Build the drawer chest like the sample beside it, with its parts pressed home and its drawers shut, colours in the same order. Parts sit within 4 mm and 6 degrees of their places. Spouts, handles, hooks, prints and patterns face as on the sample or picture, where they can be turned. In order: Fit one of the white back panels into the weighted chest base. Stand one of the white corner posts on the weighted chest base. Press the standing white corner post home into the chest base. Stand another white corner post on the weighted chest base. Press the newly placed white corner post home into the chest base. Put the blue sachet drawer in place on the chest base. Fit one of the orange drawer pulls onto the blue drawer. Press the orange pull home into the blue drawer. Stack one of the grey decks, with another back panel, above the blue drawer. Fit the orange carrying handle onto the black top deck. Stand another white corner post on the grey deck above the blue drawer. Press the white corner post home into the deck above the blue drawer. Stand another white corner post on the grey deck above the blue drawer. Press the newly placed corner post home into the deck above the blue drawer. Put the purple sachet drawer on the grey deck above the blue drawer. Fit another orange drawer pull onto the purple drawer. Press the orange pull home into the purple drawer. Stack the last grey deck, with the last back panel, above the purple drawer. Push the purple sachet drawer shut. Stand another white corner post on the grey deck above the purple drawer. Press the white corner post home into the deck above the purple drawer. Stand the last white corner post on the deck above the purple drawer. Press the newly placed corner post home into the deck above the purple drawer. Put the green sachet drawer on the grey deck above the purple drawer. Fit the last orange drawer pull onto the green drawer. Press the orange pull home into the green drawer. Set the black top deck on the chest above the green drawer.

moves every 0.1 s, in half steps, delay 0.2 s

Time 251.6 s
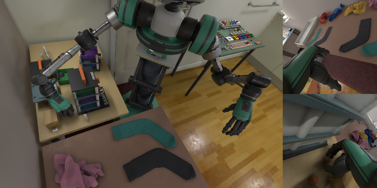C553 R433697349497600493589499453022t515528624i524565626m506565625r490540566l479539560e446639436 L626641326500600500533500594096t515512623i521394624m504394626r487393622l472396602e657647408

Rt500504500i500494500m500495500
Rt500504500i500494500m500495500
Rt500499500m500494500
Rt500503499i499497499m500498499
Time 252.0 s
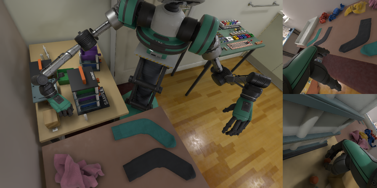C553 R433697349497600493588499453011t515532624i524558626m507559626r490540566l479539560e446639436 L626641326500600500533500594096t515512623i521394624m504394626r487393622l472396602e657647408

Rt501510497i499496498m499497498r500500498l500500499
Rt502517495i498495497m499496497r500500497l501500497
Ri499494497
Ri498493498m500494497r500500497l501501497
